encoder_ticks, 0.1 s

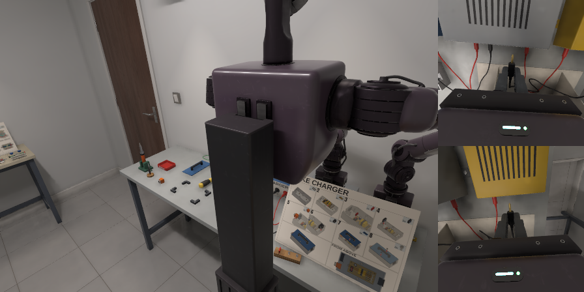R joints 81 49 -124 99 -48 -15 -45, 420 -253 917, 7 0 -100, 3 -100 0, 12. L joints 79 0 -118 82 -61 -11 -5, 405 -41 936, 6 0 -100, 3 -100 0, 12. Torso joints 924. Base. Camera -490 -344 1586, 62 67 -41, 70 -71 -9
2970,2603,642,3176,1502,1879,1541,12,2951,2050,705,2985,1359,1925,1988,12,924,0,0,2048

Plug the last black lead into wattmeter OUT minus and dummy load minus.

2929,2581,628,3134,1550,1877,1523,0,2905,2028,679,2929,1396,1915,1962,0,923,0,0,2048
